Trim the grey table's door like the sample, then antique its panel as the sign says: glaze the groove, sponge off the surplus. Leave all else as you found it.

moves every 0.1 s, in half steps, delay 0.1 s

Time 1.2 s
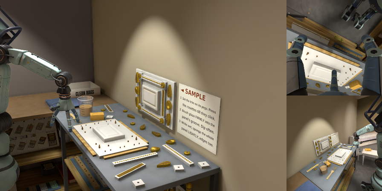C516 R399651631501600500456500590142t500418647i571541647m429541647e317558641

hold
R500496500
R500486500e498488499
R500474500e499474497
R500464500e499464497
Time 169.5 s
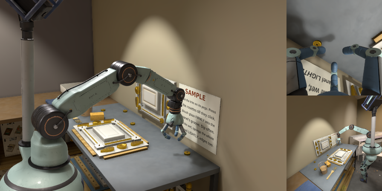C516 R547667624502600502434500575046t500469635i527515633m473516633e479568578

R555536475498492499500t500500497
R552530497t500502496m500500501
R548522513t500500499i499499500m501499500
R535514515501500498500t500501500i495498499m505498499
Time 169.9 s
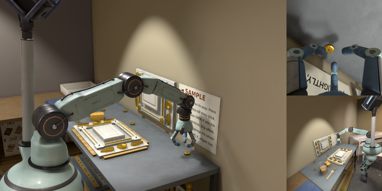C516 R559674620503600502430501572044t500469633i525514632m474515632e486581576

R523508513t500499500i499500500m501500500
R512502507t500503498i497499499m503499499
Rt500502499i503502501m497501501
hold
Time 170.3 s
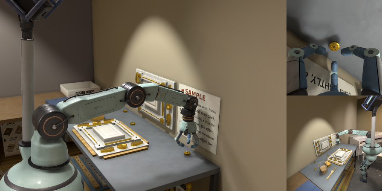C516 R563676622503600502430501572039t500470633i523513631m477513632e489593577

hold
R500508500m499501500
R500518500
R498528499
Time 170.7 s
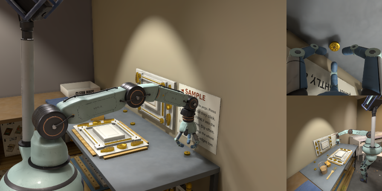C516 R563677622503600502430501572043t500471633i526515632m474515633e489593577

R499536497
R501538498
R500536500
R500528500
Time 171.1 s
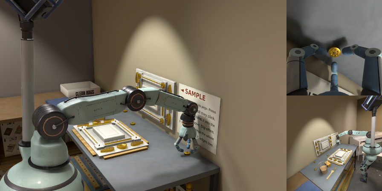C516 R563684621503600502430501572043t500471633i526515632m474515632e489597577

R500518500
R500510500
R500504500
hold
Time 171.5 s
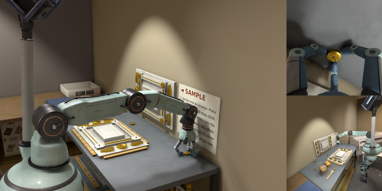C516 R563688621503600502430501572043t500471633i526515632m474515632e489600578

Rt500506500i496497500m504498500
hold
Ri496498500m504498500
Rt500503500i496498500m504497500
Ri496498500m504497500
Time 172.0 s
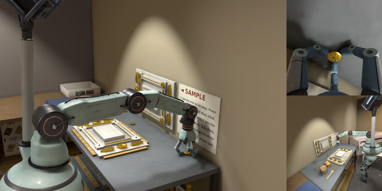C516 R563688621503600502430501572033t500476633i522512632m478513632e489600578

Rt500499500i496498500m499500500
Rt500500499i498499499m502499499
Rt500502498i496498497m505498497
Rt500501499i499499498m504498498
hold
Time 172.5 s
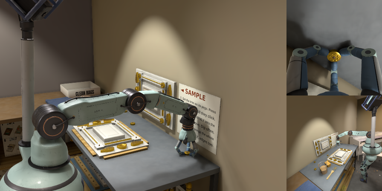C516 R563688621503600502430501572031t500476632i520511632m479512633e489600578

hold
R500488500500502500500
R497474501500504500500
R491460504500504500500i498499499
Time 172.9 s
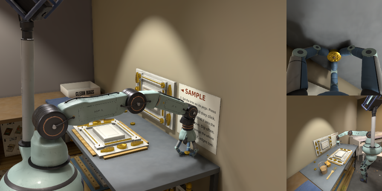C516 R563687621503600502431501572031t500476632i520511632m480511632e489600578

R481452510500506500500
R459456521500510500500t500502499
R436464533500514500500
R418476541499516502500i497499499
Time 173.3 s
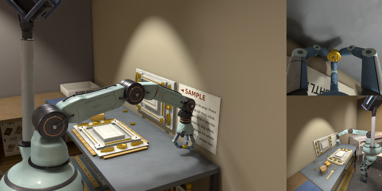C516 R558678624504600502435501576031t500476632i520511632m480511632e486587579

R407488545499520502500
R403496547500522500500
R402498549500522500500m503498498
R405500548499522502500m504498498
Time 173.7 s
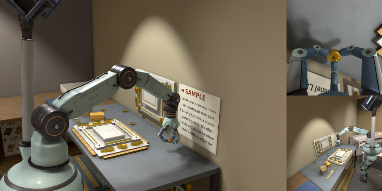C516 R539675634504600502446501584031t500476632i520511632m480511632e477572584

R404500550499524502500
R402500549500522500500
R402498549500520500500m503498498
R409500545499518502500
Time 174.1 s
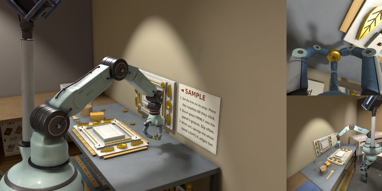C516 R517675644504600501462501592030t500476632i520511632m480511632e466564590

R414500544501516503500
R428500536501514503500
R441500529500510500500i497498499
R459500521
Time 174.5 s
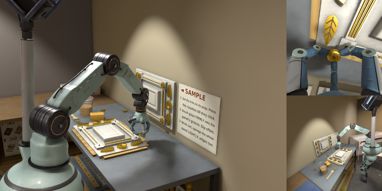C516 R499675654504600500474501596030t500476632i520511632m480511632e457561595

R474500513500502500500
R487500507501502503500
hold
hold
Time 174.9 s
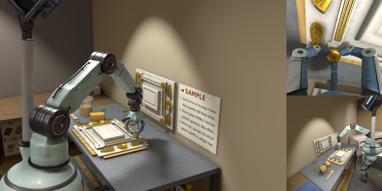C516 R492675657504600500476501597030t500476632i520511632m480511632e454560597

hold
hold
R503506499
R504512500499498502500
R504514502
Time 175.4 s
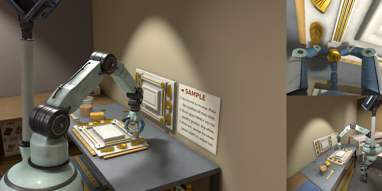C516 R492675657503600500476501597030t500476632i520511632m480511632e454561597

R502514501498500499500
R500512500
R500512500
R500512500
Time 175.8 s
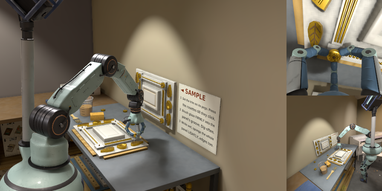C516 R493678657503600499476502597030t500476632i520511632m480511632e455563598

R500510500
R500506500
hold
Ri496499498m502497499
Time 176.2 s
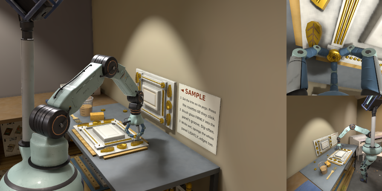C516 R493680657503600499476502597030t500476632i520510632m480511632e455564599

hold
Ri497499498m502498499
Rt500501500i499499500m501500500
Rt500499500i501500501m500501500
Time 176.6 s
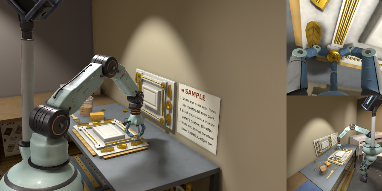C516 R493680657503600499476501597030t500476632i520511632m479510632e455564599

Rt500497500i503502501m498502500
Rt500496500i504502500m497502500
hold
Ri503501500
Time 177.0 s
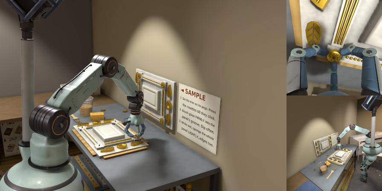C516 R493680657503600499476502597035t500474632i522512632m478512632e455565599

hold
R500498500
R500494500
R500488500i500501500m500501500
R500484500m499501500
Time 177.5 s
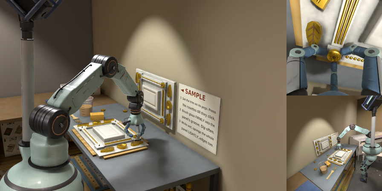C516 R493680657503600499476501597039t500472632i525513632m476513632e455564599

R500482500t500507500i495498500m505498500
R500486500t500512500i490495500m510495500
R500492500t500511500i490495500
Rt500498500i499500500m501500500
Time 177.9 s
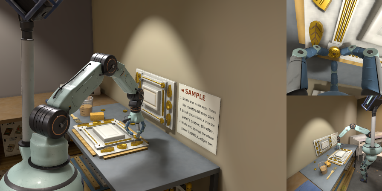C516 R493676657503600499476501597030t500478632i521511632m480512632e455562598

Rt500500499i497499498m503498498
Rt500501500i496498500m504498500
Ri496498501m503498501
R500502500t500504501i497498501m502498501
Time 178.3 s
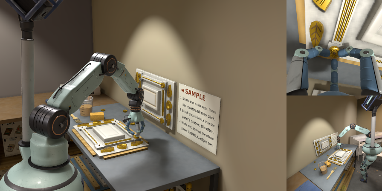C516 R493676657503600499476501597020t500481632i515509632m485509631e455562598

Rt500501499i499499499m501499499
R500504500t500503498i496497497m505497497
R500506500t500500499i499499499m501499499
R500508500t500502500i497498499m503499499
